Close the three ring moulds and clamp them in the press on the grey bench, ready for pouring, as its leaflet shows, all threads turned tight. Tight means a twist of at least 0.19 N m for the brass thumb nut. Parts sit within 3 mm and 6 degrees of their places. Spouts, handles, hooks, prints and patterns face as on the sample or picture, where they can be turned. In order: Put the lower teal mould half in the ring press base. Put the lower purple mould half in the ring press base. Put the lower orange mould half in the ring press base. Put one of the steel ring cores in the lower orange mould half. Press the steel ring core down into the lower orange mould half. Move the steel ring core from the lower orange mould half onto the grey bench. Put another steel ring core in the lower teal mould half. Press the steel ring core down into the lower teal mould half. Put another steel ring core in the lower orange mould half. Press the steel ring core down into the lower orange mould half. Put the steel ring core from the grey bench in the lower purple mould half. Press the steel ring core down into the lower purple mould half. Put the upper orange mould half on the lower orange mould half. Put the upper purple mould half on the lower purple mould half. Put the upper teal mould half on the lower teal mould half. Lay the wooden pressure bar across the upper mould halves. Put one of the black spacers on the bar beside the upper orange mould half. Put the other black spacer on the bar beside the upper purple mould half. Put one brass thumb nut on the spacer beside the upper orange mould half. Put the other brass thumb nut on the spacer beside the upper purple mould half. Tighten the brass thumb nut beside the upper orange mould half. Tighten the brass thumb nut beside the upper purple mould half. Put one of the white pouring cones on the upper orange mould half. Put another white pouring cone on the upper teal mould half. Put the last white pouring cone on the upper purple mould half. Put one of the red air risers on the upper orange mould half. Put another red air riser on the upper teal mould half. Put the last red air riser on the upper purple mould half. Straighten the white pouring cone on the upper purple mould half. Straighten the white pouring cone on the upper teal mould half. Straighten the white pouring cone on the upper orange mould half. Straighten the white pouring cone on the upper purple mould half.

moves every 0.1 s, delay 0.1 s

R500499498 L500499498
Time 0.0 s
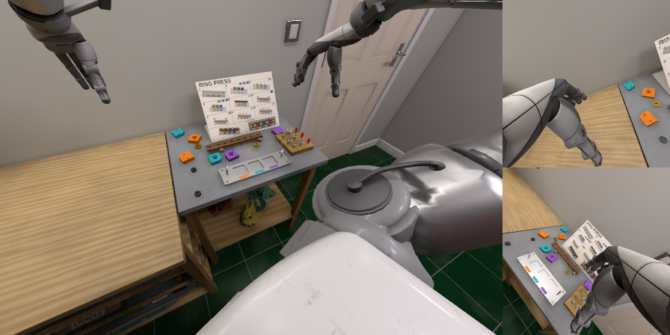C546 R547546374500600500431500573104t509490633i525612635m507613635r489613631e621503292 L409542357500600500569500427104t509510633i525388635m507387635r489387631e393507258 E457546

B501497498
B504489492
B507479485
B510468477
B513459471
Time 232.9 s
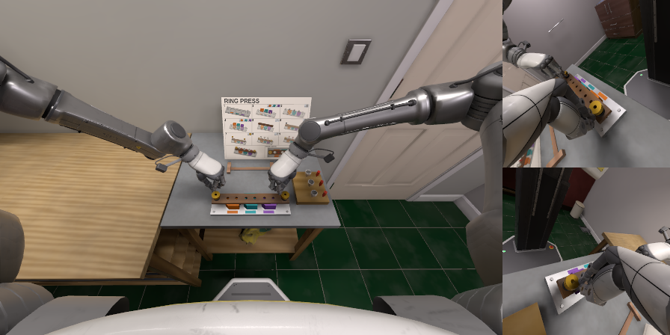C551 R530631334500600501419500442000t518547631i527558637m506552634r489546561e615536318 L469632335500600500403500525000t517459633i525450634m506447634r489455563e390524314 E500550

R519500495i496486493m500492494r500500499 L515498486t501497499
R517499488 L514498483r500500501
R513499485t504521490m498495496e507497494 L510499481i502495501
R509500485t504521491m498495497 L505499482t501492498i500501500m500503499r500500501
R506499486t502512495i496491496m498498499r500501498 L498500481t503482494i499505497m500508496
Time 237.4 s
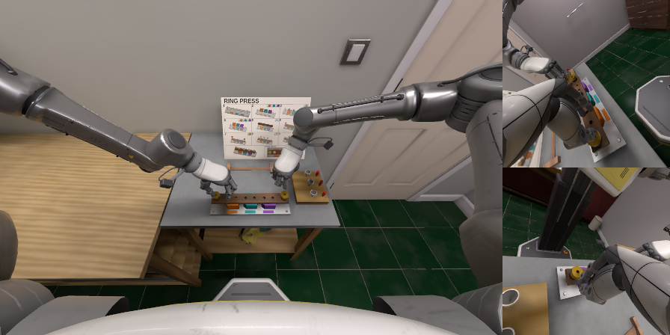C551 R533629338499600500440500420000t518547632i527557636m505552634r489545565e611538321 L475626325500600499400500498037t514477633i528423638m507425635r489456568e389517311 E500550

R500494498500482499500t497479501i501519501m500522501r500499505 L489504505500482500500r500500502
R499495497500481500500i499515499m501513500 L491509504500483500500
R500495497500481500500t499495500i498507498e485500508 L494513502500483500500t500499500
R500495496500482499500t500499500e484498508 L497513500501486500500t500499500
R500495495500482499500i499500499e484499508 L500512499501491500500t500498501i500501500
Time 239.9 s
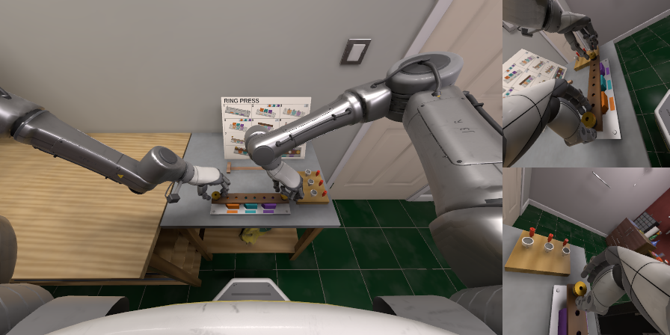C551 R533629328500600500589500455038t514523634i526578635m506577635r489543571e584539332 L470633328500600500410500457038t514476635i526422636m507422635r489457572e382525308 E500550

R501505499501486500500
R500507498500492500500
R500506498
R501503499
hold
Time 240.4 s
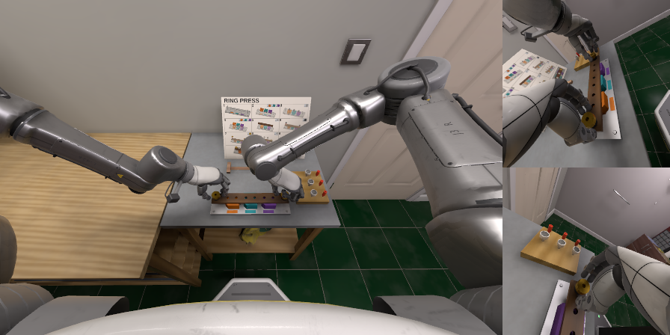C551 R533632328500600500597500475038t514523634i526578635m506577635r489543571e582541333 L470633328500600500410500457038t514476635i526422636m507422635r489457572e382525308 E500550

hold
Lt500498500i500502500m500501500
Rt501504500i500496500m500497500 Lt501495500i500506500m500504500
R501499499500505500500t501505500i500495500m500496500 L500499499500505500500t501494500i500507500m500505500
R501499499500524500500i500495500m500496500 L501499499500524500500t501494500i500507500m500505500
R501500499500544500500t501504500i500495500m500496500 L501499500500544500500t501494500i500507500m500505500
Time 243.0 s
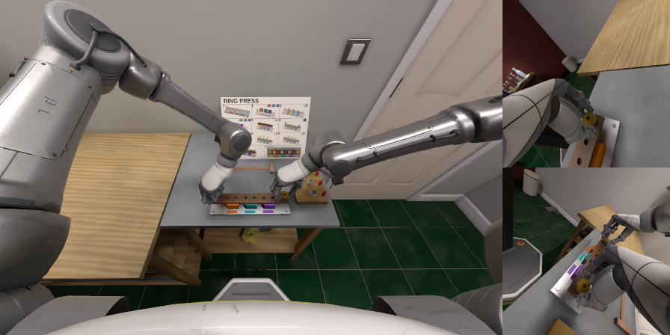C551 R533633329500600501402500481024t515530634i526571636m507569635r489544566e625534309 L470633328500600500563500578025t515470635i527429636m507430635r489456564e431524331 E500550

R500499497499452500500t499494500i499507500m500508500r500500502 L500499498500452500500t499507500i499492500m500493500r500500503
R498499497499446500500t499496500m500508500r500500504 L499500499500446499500t499506499i499494500r500500505e455508489
R497499498499444499500i500503500r500500504 L498500499500444499500t500502499i499497499m500497500r500500505
R498499499500444498500i500499500m500501500r500500503e455511529 L498499499500444499500i499500499r500500504
R499499499500444498500m500498500 L498499499501444499500t500498500
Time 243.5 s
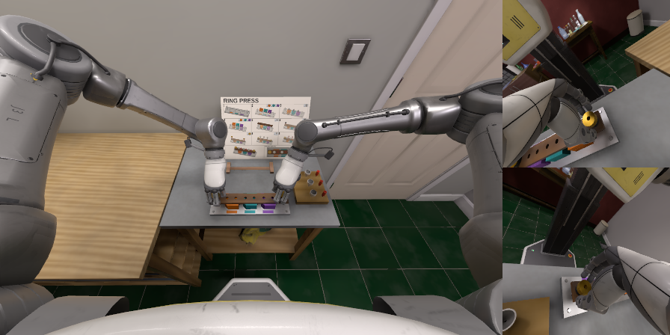C551 R533633328499600501452500412037t514525634i525578636m507578635r489543570e613544320 L470633328499600500480500598038t514477634i526423636m507423635r489456569e411528326 E500550

R500499499501444499500r500500501e454501523 L499499498501444499500
R500500499501444499500 L500499498500444498500r500500501
R500499500501444498500e457492516 L500499498500444498500i500501500
R500499500502445498500e461490513 L500499498500444499500
R501500500502445499500 L500499499501445499500
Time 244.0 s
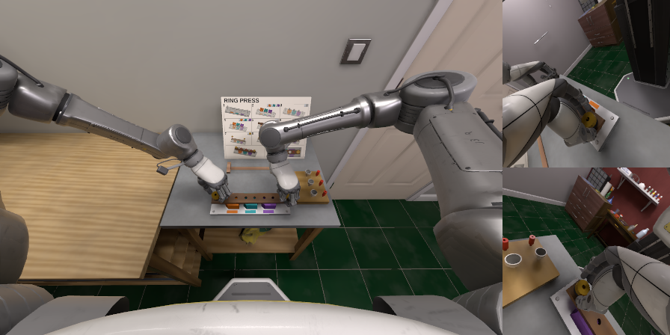C551 R533633328499600499553500415036t514525634i525576636m507576635r489543571e592544330 L470633328500600500405500532035t514475634i526423635m507423635r489457571e388527313 E500550

R501501500501445500500t500501500i500498500m500499500e478495505 L501499499501445499500
R501500499501462499500t501505500i500495500m500496500 L501499498501461500500t501496500i500503500m500504500
Ri500494500m500495500 Li500504500m500505500
R501499500501513500500t501505500i500494500m500495500 L501498499501514500500t501496500m500505500
R501501500501539501500t501505500i500494500m500495500 L501500499500539500500t501496500i500504500m500505500
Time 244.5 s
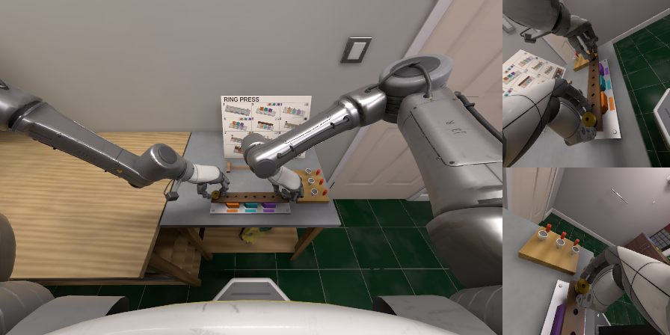C551 R533631328500600500596500474028t515528634i525572636m507573635r489543571e582540333 L470631328500600500409500458030t515472634i526426635m507426635r489457571e385521310 E500550

R500500500500552501500i500499500m500495500 L500500500500552500500t500501500i500504500m500505500
R501500500500555500500t500499500m500495500e523505494 L501499500500555500500i500504500m500505500
R501500499500555500500t500503499i499496499m500499499 L501499498500556500500t500498500i500501500m500501500
R502500499500556501500t501511497i499491498m500496498r500500499e534502488 L501500497499556501500t501488498i499504499m500504498r500500498
R502500499500556501500t502521494i499488497m500492496r500500497 L500500498500555501500t502480495i499507498m500507496r500500497
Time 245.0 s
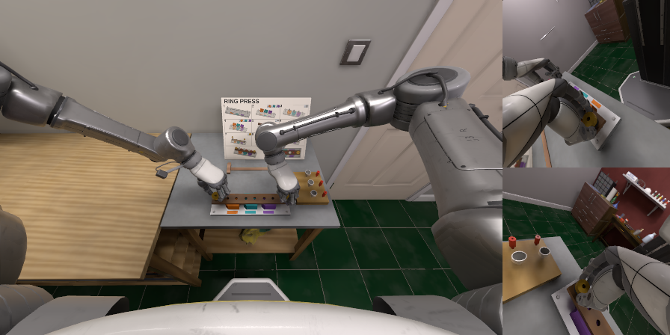C551 R533633328501600501541500409025t515529635i526570636m507569636r489543571e593545330 L470634328501600501411500545025t515472634i526430635m507432636r489457571e389528315 E500550

R501499499500556501500t503525492i498488496m500490496e540498481 L501499499500555501500t502479494i498510497m500509496r500500497
R501499499500556501500t502524492r500500497 L501499498500555501500t501481494r500500497e551500524
R501499499501556501500t502524493r500500497 L500498497500556502500t501482494r500500497
R502499498501555501500t502523493r500500497 L500498497500556502500t501482494m500508497r500500497
R502499498501555501500t502523493r500500497e534484473 L499499497500556502500t501481494r500499497
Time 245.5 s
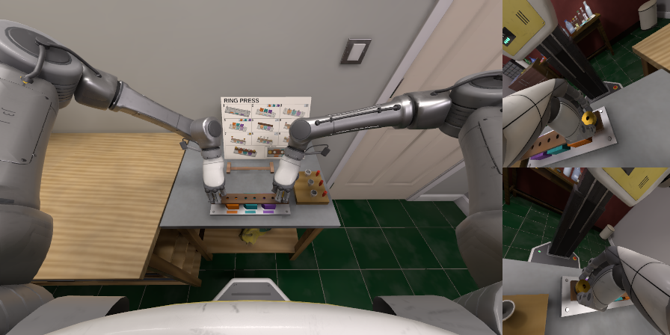C551 R532633328501600500442501419021t515531634i527568636m507568635r489544567e613541319 L470633328502600500492500600021t515468634i525430635m506433635r489456567e412528327 E500550

R501499498501549501500t502522493i497488496m499490496r500501497 L497498498501548501500t500482494i499512496m501505497r500499497
R501499498501539501500t502521493i497487496r500501497 L496499499501539501500t500483494m501503498r500499497
R500499497500532501500t502521493r500501497 L495499500501534502500t500482494m501501499r500499497e528492503
R499499497500528501500t502520493i497486496e522519482 L495499502501529502500t500483495m500499501e524490501
R499499497500517501500t502520493r500501498 L495499503501517501500t499484495i501512496m500497501r500499498
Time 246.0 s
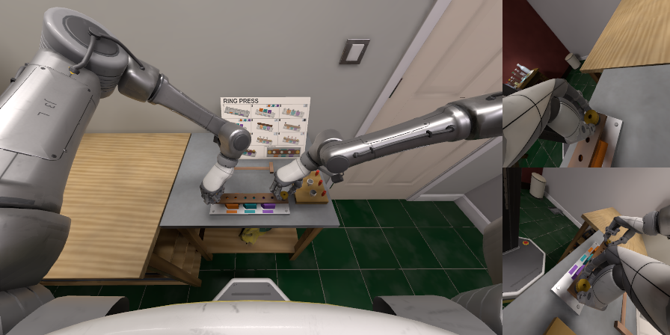C551 R533633329501600500401501487021t516533634i527569636m506569635r489545562e625534310 L471633327501600500568500574016t516466633i523428635m506439632r489455562e431525332 E500550

Rt502521493 Lt499483495i500517495m500499501r500499499
Rt502520493r500502499 L494499502501502500500t499483495i499519495
R498499498501501500500t502520493m500489495 Lt499483495
Rt502521493 Lt499482494m501499501
Rt502521493 Lt499481494m501498501
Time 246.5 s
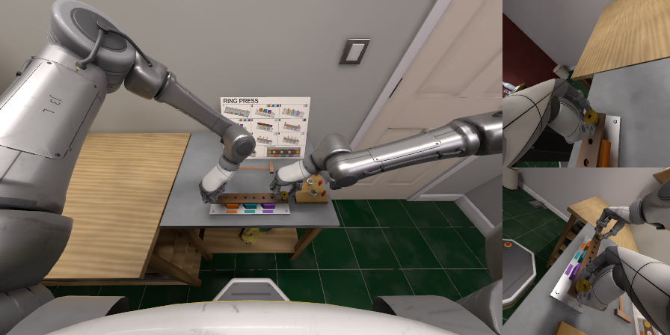C551 R532633329500600500400500502021t515532634i527568636m507568635r489547560e629540306 L470633327501600499578500563016t516466634i526429636m505440633r489454560e434524332 E500550

Rt501515496i498491498m499493497 Lt499487496i499512497m501499501
R499499498500501500500t500504499i499497499m500498499 Lt500496499i500504499m500499500
R499499498500499500500t500499500i500501500m500501500 L495499503501500500500t500501500i500499500
R500499498500487500500 L495499502501492500500
R500500499500475499500t500499500i500501500e478478518 L496499502501483500500t500501500i500499500m500498500
R498500499500471499500m500500499 L495500502501479500500m500498500
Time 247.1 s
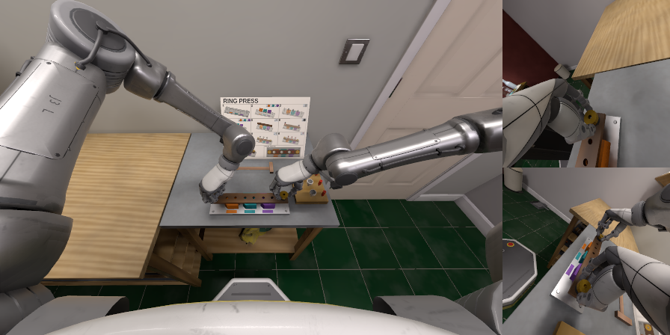C551 R532633329500600500400500494024t515531634i527571636m507571636r489547560e627536308 L470633328500600500575500566019t516468634i526427636m505440633r489454560e432524332 E500550

R498499498500464499500t499496500i499502500m500502500 L496500502501474500500t500503500i500497500m500496500
R499499497500453499500t499493500i499507499m500507500r500498503 L497499501500466500500t499506500i500494500m501487501r500501504
R498498498499446499500t499495500i499506499m500507500r500499505e469519526 L496499501500461500500t499507499i500496499m501484501r500501506
R497498498499445499500t500498500i499503499m500504500r500499506 L497500500501460499500t499505500i500499499m502484501r500501506e467505493
R497498498500445499500m501500500r500499506 L498500499501460499500t500501500i500502499m501495501r500501506
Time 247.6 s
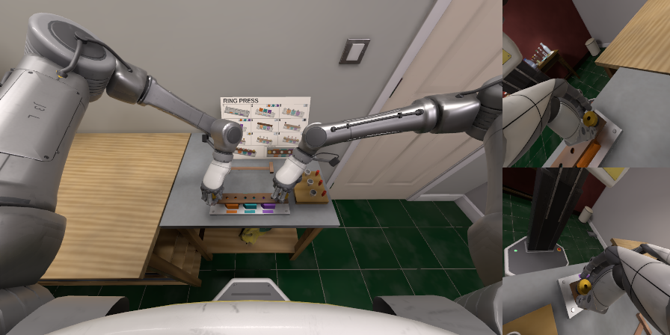C551 R533633328500600501432500427036t514525634i526576635m507576635r489545563e616540317 L470632328500600500530501595033t515474634i526422636m505428634r489455564e421527330 E500550

R499499498500444499500m500498500r500499505e456509525 L499499498500460499500m501501501r500501505
R500500499500444498500m500499500r500498504 L500499498500460499500i500501500r500501504
R500500500501445498500r500499503e456500519 L499499498500460500500
R500500500501445498500 L499499499500459500500
R500499499501444499500 L500499499500459499500
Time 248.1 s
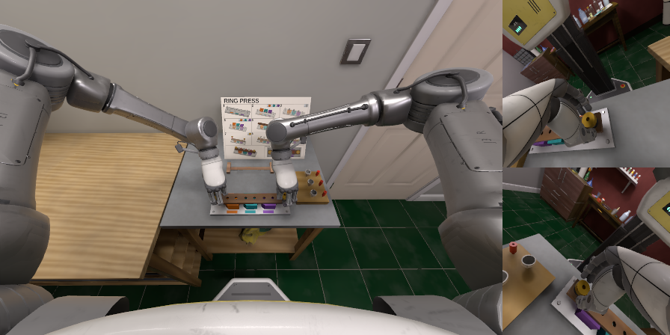C551 R533633328499600500529500404035t514525634i526577635m507576635r489543570e595543329 L470633328500600500459500591036t514475634i526424635m507423635r489456571e404529324 E500550

R500500499501444499500e470497509 L500499499501460499500
R501500500502444499500 L501499499501459499500
R500499500502457499500t501503500i500498500m500497500 L501499499500468499500
R500500499501480499500t501505500i500496500m500495500
R501500500501508500500m500495500 L501499499
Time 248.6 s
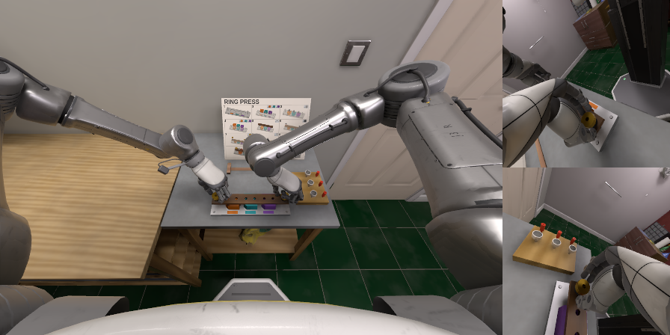C551 R533634328500600500595500470035t514525634i525576635m507576635r489544571e583543333 L470634328500600500410500544035t514475634i526424635m507424635r489456571e389529315 E500550

R502500500501534500500t501504500i500496500m500495500
R501500500501550500500t501504500i500496500m500495500
R501500499500555501500t500499500i500496500m500495500e522505494
R501499499500556501500t500502499i500499500m500498499
R501498499500556501500t501511497i499497499m500496498r500500498e534503488
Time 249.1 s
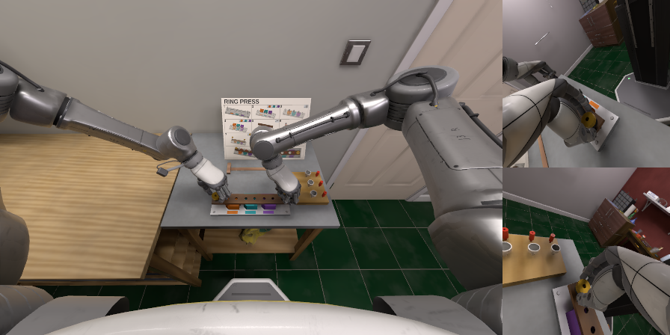C551 R533633328500600501562500422024t515530634i526571635m507569636r489544571e589544331 L470634328501600500409501541035t514475634i526424635m507424635r489456571e388529314 E500550

R501499499500556501500t502521494i499494498m499493496r500500497
R502499500500556501500t502523493i499492497m499492496r500500497e541499481
R502499499500556501500t502522493i499491497m500493497r500500497
R503499498500555501500t502521493m500494498r500500497e542494475
R504499497500556501500t502520494i498491498r500500497e541489472
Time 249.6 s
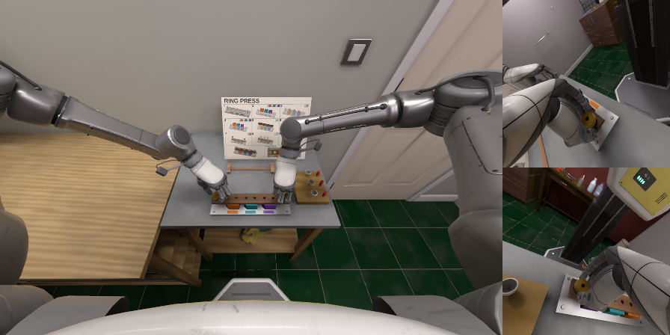C551 R532633328501600501464501407020t516532634i526570635m506566634r489544568e609543322 L470633328501600500409501541035t514475634i526424635m507424635r489456571e388528314 E500550

R505500496500557501500t502520494m500497500r500500497e535484473 Le504499502
R504500496500551501500t502521493m500496499r500501497e526481477
R503500495500541502500t502520494i497490497r500501497e517482483
R501500496500534502500t502521494r500501497e514492486
R499500497500530501500t501520494m500491497e523516482
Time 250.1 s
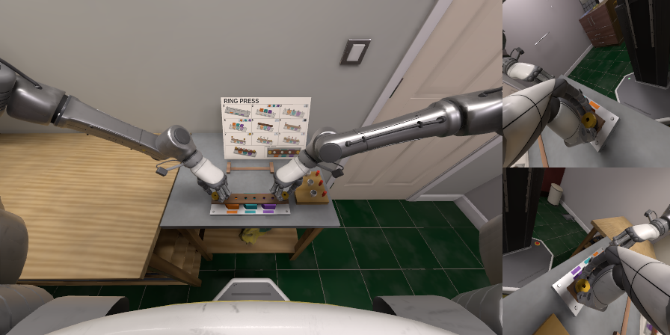C551 R533633329501600501404501473020t516533634i527570635m507568635r489544563e623534311 L470633328500600500409500541035t514475634i526424635m507424635r489456571e388528314 E500550

R499499497500520501500t502520494r500501498
R500499496500509502500t502521493m499492497
Rt502521493m499492497r500502499
Rt502521493
Rt502521493
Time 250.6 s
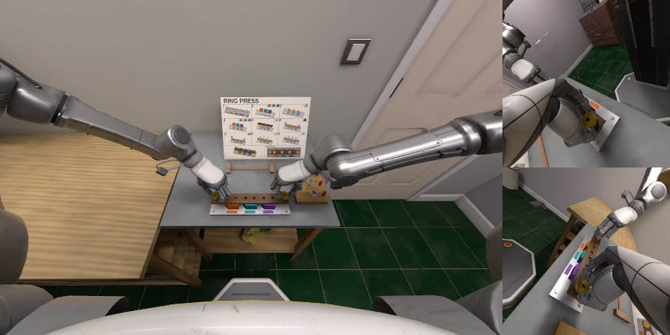C551 R533633329500600500400500501020t515532634i527569635m507568635r489546560e630538305 L470633328500600500409500541035t514475634i526424635m507424635r489456571e388528314 E500550

Rt502521493
Rt502521493
R499499496500502500500t502521493 L499499498
Rt502521493
Rt502521493
Rt502521493
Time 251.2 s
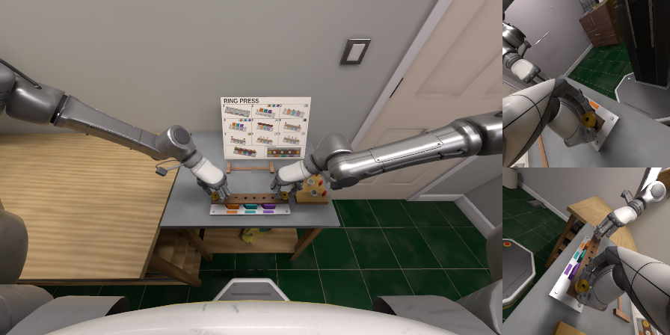C551 R533633329500600501400500502020t515532634i527569635m507567635r489547560e630539305 L470633327500600500409500541035t514475634i526424635m507424635r489456571e388527314 E500550

Rt502521493
Rt501513496i498495498m500495498
Rt500502500i500499500m500499500
Rt500499500i500501500m500501500
hold
Rt500500499i500501500m500501500 L500499499
R500500497500501500500i500502500m500501500
R500500498500496500500t500497500i500504500m500504500 L500499499500508500500
R500500499500484500500t499496500i500506500m500508500r500498504e484481514 L500499499500525500500
